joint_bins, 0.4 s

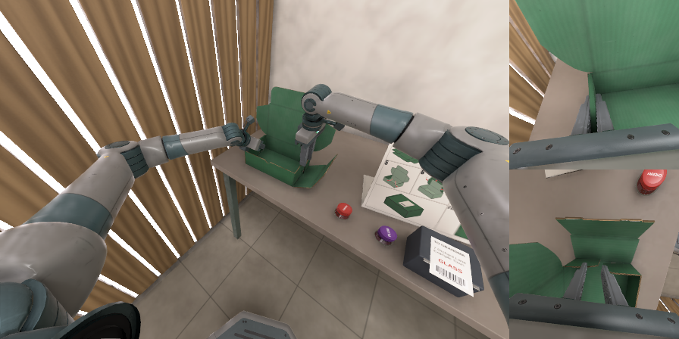R joints 91 16 -86 77 -99 94 0, 718 -62 84, 14 -7 -99, -87 48 -16, 32. L joints 74 37 -82 88 47 -44 41, 847 150 34, 72 -31 -62, -40 -92 0, 10. Torso joints 596. Base. Head 13 42. Camera 135 19 528, 72 17 -67, 23 -97 0

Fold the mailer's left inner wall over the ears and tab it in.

128 128 128 127 128 128 127 65 120 128 131 127 113 136 134 15 128 128 128 128 128 128
